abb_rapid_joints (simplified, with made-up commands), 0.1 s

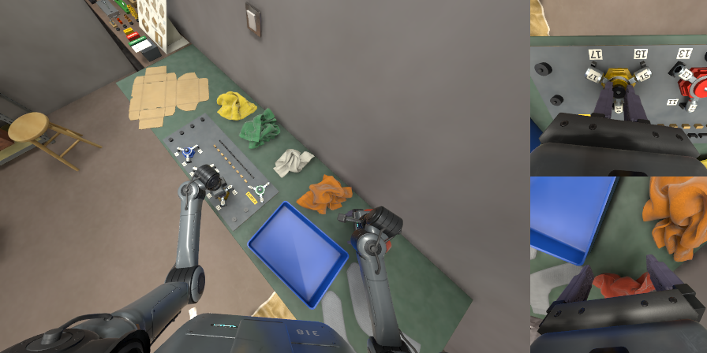R joints -19 15 -2 125 43 -110 56, 299 -330 143, 0 0 -100, 100 0 0, 94. L joints 4 -3 9 91 -45 -96 -21, 437 230 57, 0 0 -100, 83 55 0, 23. Torso joints 561. Base. Camera 216 4 868, 36 2 -93, 7 -100 0
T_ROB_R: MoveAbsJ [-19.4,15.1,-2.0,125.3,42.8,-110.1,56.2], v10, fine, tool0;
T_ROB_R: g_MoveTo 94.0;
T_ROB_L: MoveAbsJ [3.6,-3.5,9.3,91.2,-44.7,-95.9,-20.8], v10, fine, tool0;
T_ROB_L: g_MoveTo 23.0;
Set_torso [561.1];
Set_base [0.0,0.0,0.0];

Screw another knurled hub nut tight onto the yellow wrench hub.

T_ROB_R: MoveAbsJ [-19.4,15.1,-1.9,125.4,42.8,-110.1,56.2], v10, fine, tool0;
T_ROB_L: MoveAbsJ [5.9,-4.2,12.2,88.6,-58.2,-96.3,-37.1], v150, fine, tool0;
T_ROB_L: g_MoveTo 0.0;
Set_base [-0.1,0.0,0.0];
